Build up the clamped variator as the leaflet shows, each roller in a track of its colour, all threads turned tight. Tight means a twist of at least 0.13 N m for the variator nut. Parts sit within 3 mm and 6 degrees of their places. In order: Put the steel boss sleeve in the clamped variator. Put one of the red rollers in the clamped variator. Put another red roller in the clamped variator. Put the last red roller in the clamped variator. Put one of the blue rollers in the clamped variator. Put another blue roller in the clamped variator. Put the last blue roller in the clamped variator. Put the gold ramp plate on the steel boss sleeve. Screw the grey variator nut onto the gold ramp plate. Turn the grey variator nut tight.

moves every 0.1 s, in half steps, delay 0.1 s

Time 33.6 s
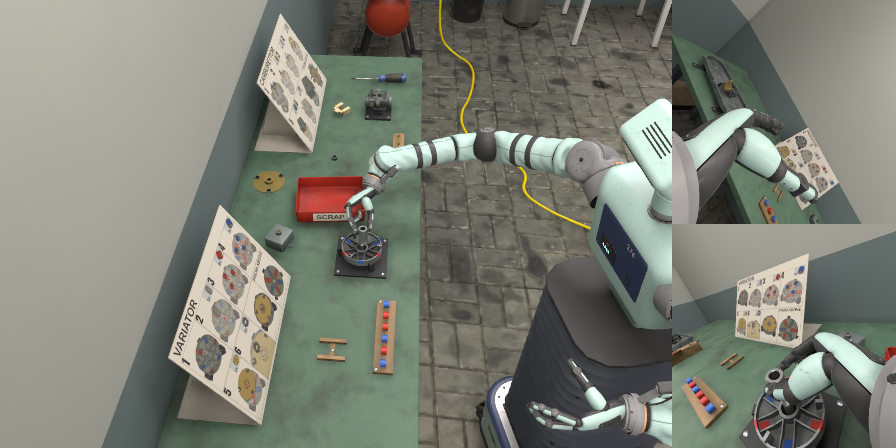C547 R509797520514550414401500484012t514520604i514551606m506538552e598774575 L585739374430485570571474565081t513510603i518411604m503411605e684791345

R502508501
R502508501
R502510501
R502496501t498515496
hold
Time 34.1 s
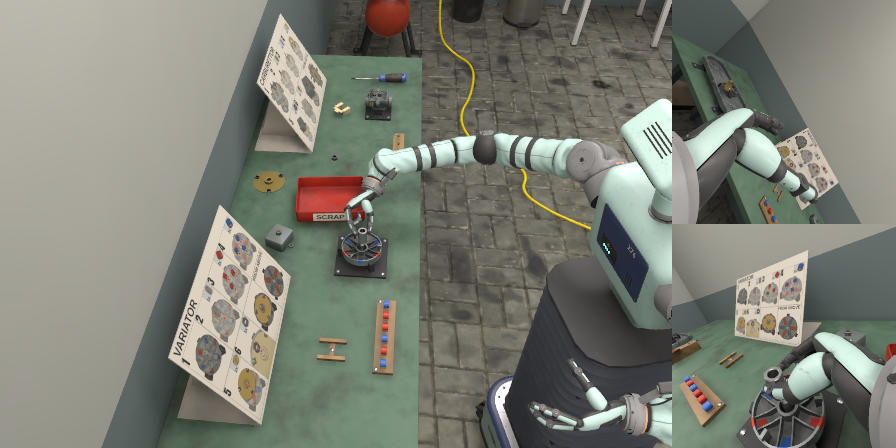C547 R508799519514550414401499484012t516520604i514551606m506538552e597775573 L586739373430485570571474565081t513510603i518411604m503411605e684791345

hold
hold
hold
hold
hold
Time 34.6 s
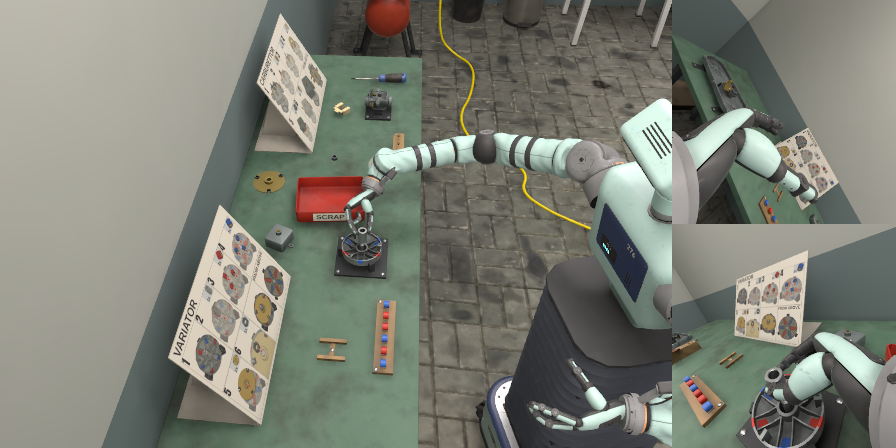C547 R508799520514550414401500484012t514520604i514551606m506538552e597775574 L585739374430485570571474565081t513510603i518411604m503411605e684791345

R502502501
R502506501
R502510501
R502508501
R502506501t503514497
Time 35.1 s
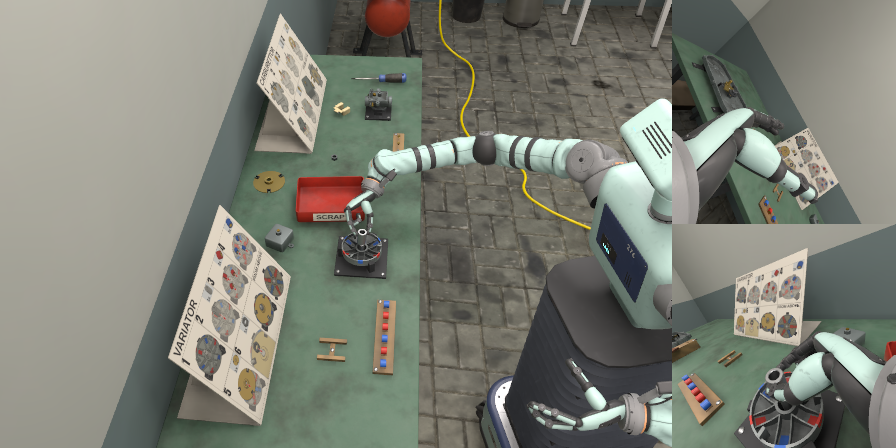C547 R508801520514550415401500484012t512520604i514551606m506538552e597776573 L585739374430485570571474565081t513510603i518411604m503411605e684791345

R503506499
R503508499
R502508501
R502508501
R502508501
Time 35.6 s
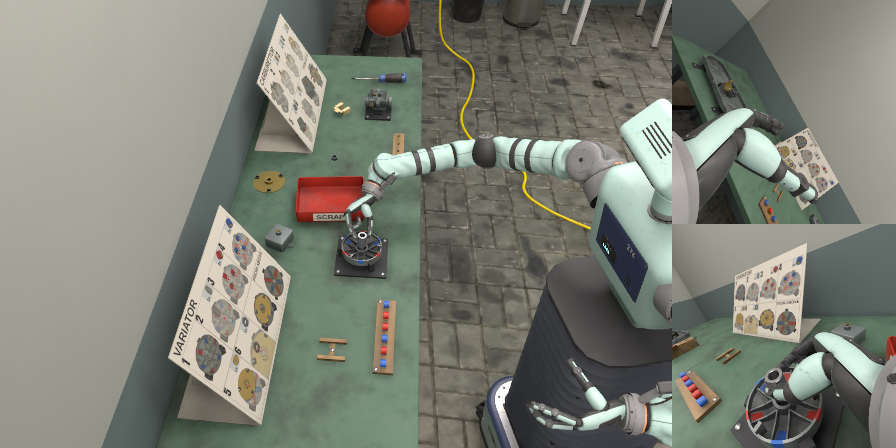C547 R508804520514550414401500484012t513520605i514551606m506538552e597777572 L585739374430485570571474565081t513510603i518411604m503411605e684791345

R503508499
R503506499
R502506501
R502508501
R503508499
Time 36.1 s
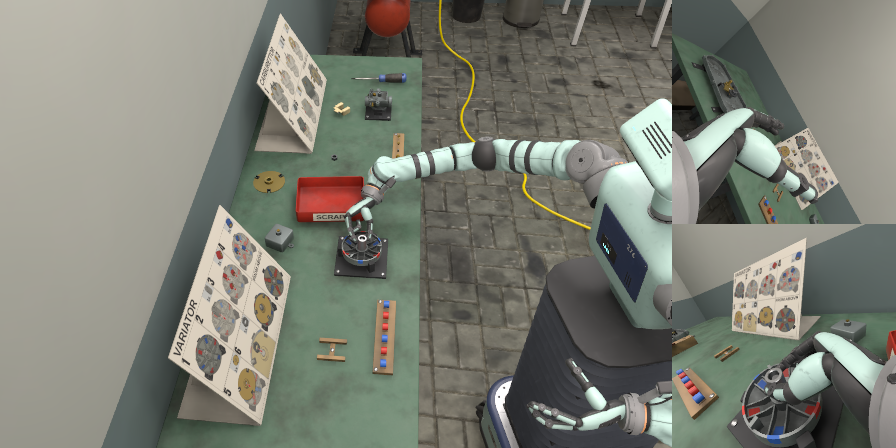C547 R508807520514550414401500484012t514520605i514551606m506538552e597779571 L585739374430485570571474565081t513510603i518411604m503411605e684791345

R503508499
R502508501
R502506501
R503506499
R503508499
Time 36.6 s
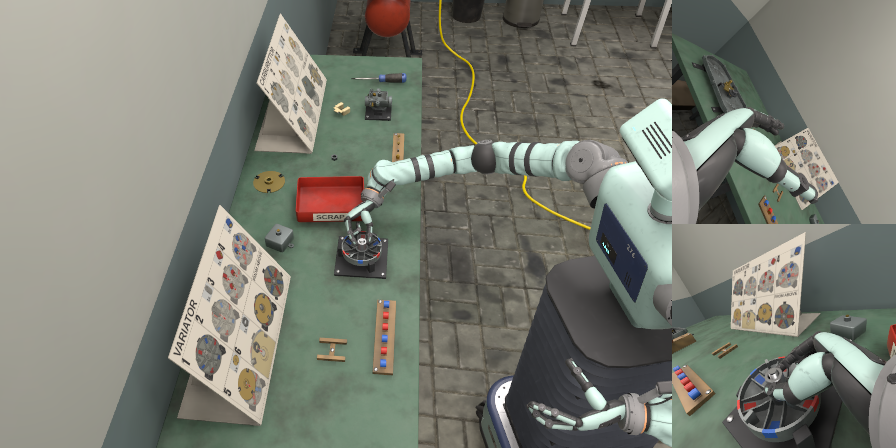C547 R508810520514550414401500484012t514520605i514551606m506538552e597781570 L585739374430485570571474565081t513510603i518411604m503411605e684791345

R502508501
R504504502
hold
R503498499
hold
Rt500514496
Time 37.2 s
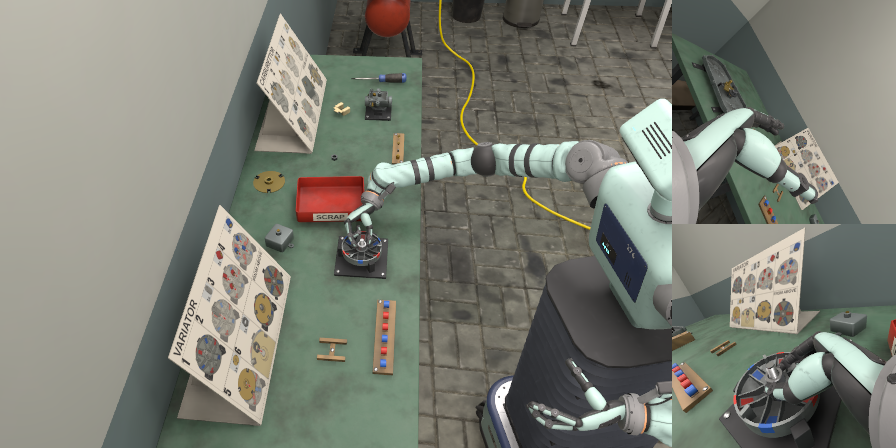C547 R508812520514550414401500484012t514520605i514551606m506538552e597782569 L585739373430485570571474565081t513510603i518411604m503411605e684791345

Rt500507499i501493498
R502498501t500499500i500501500
hold
Rt500498500i500501500
R503492499t500498500i500502500
R503488499t500497500i500503500
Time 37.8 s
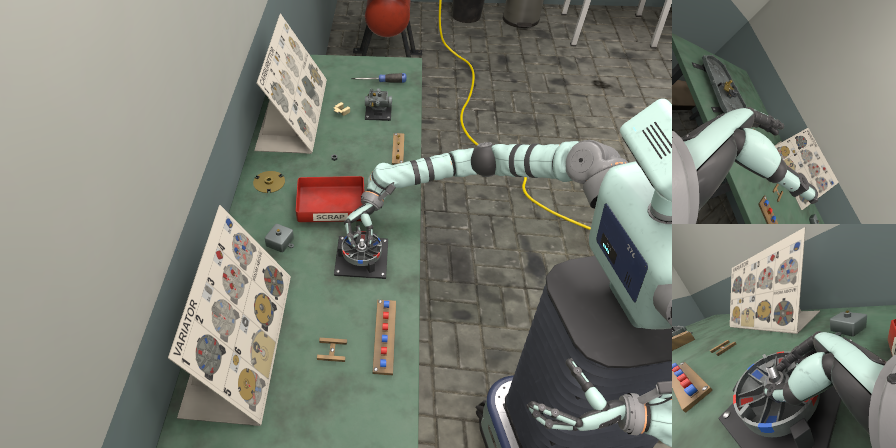C547 R508812520514550414401500484015t514518605i514553606m506538552e597782569 L585739373430485570571474565081t513510603i518411604m503411605e684791345

R502476501500502500500t500492500i500511500m500499504
R502458501503502499500t499488500i499515500m500498506
R509442486504506500500t499488500i499515500m500499507
R516434463508510502500t499494499i499510499m500500506
R523448438511512501500e504442533
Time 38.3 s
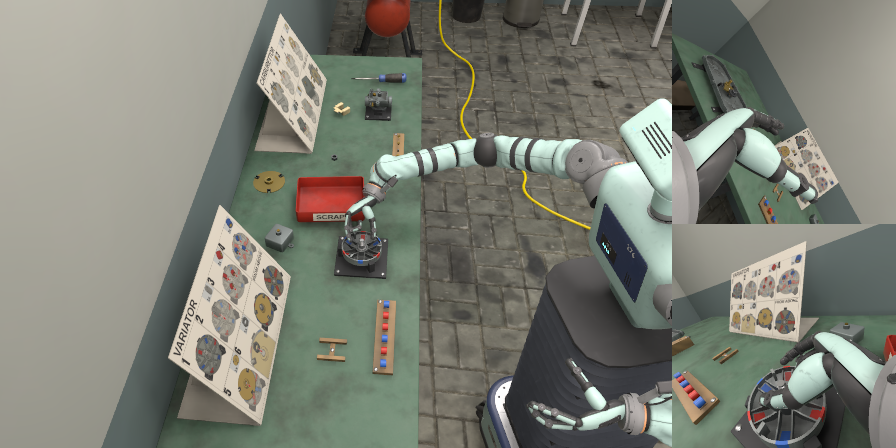C547 R509802517510553416401500488034t513506605i513569606m506537559e598777573 L585739374430485570571474565081t513510603i518411604m503411605e684791345

R529470416512514499500t500501500e492434521
R533488405512516499500m499500501e480434504
R536496404511514501500e472446489
R538504407511512501500m500500501
R536518408511512501500
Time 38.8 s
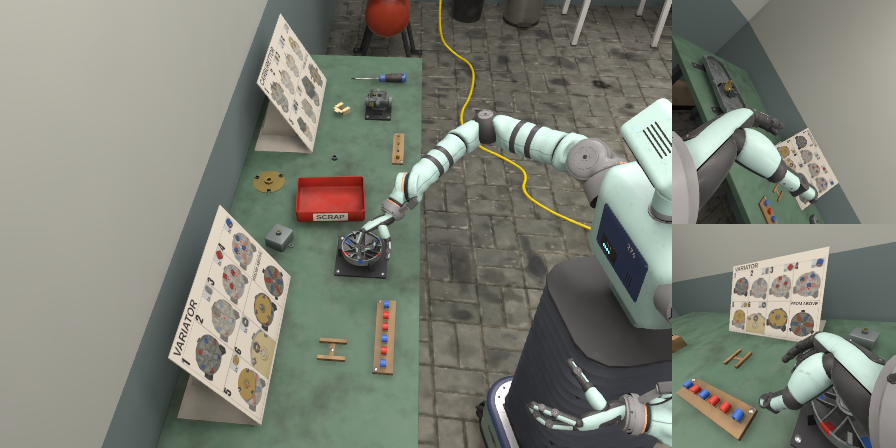C547 R517798493500562422400501501035t513507605i513572605m505537562e595760577 L585739373430485570571474565081t513510603i518411604m503411605e684791345

R526530424508512502500
R519544443504510500500
R516550459503506499500
R512548470504504502500
R508532479
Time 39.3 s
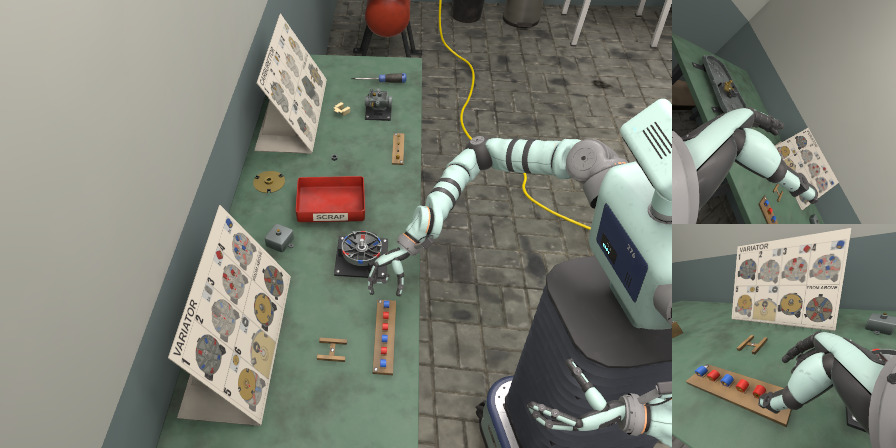C547 R523810476493567426400501509035t513507605i513572605m506537562e592775568 L585739373430485570571474565081t513510603i518411604m503411605e684791345

R506512492
hold
R501498503
hold
R500504496t500505500i500494500
R499516484500502500500t500510500i500488500
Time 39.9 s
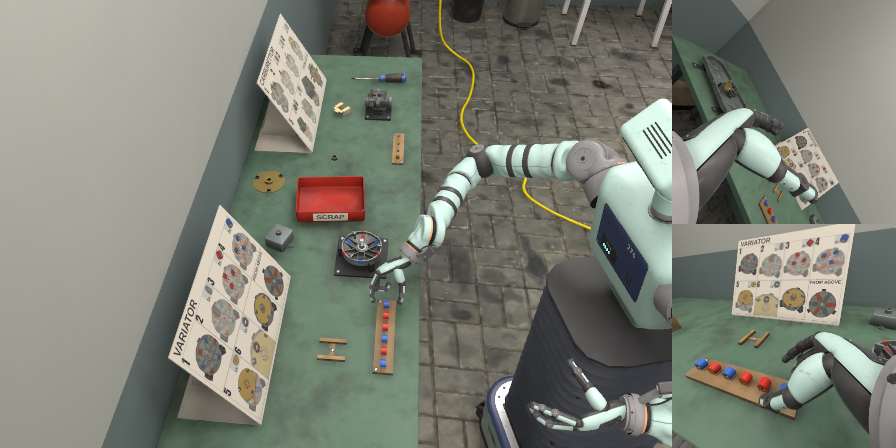C547 R523813474493567426401500510035t513507605i513572605m506537562e592780565 L585739373430485570571474565081t513510603i518411604m503411605e684791345

R499522479t500511500i500487500
R500522482t500510500i500488500
R501514489t500510500i501488500
Rt500510500i501489500
R502498501t500511500i500495500
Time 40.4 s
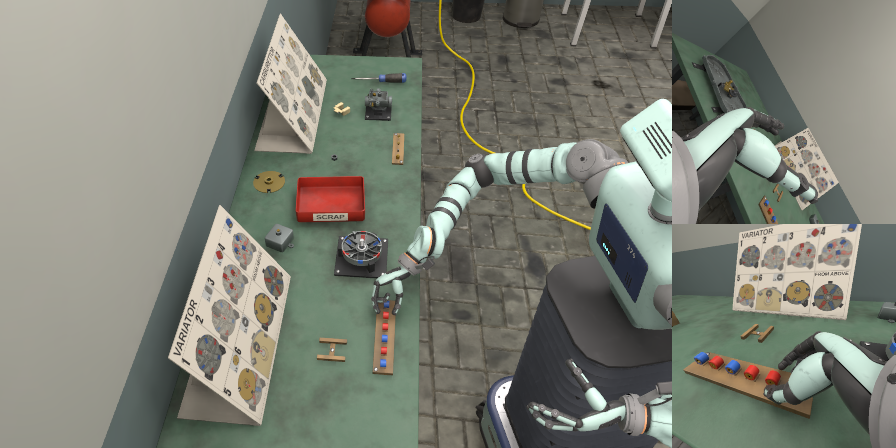C547 R523818469492567426401500511015t513519605i513556605m506537562e592784560 L585739373430485570571474565081t513510603i518411604m503411605e684791345

Rt500504500i500495500
Ri500499500
Rt500503498i501494498
Rt501508497i502491497m500500497
Rt501511496i502489496
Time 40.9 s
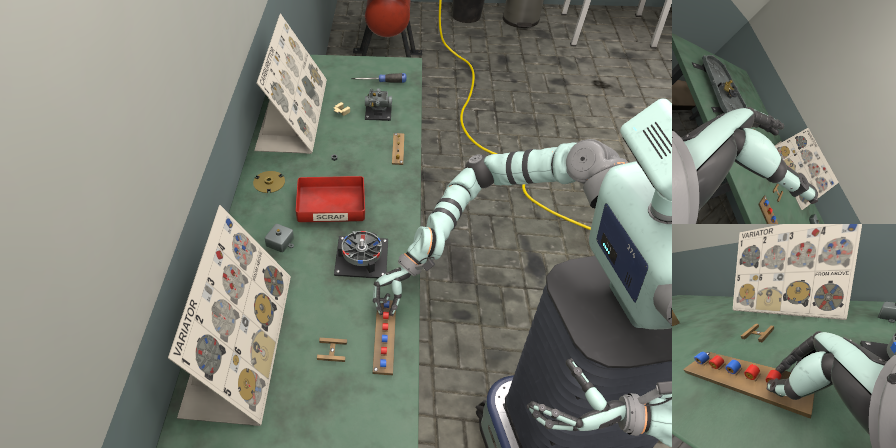C547 R523819469492567426401500511005t513526605i513550605m506537562e592785560 L585739373430485570571474565081t513510603i518411604m503411605e684791345

R502486505
R500470509502500501500m500500497e490476511
R499450515504500502500t501510497e488462516
R498432521504500502500m500500497e488452521
R495422533507500503500
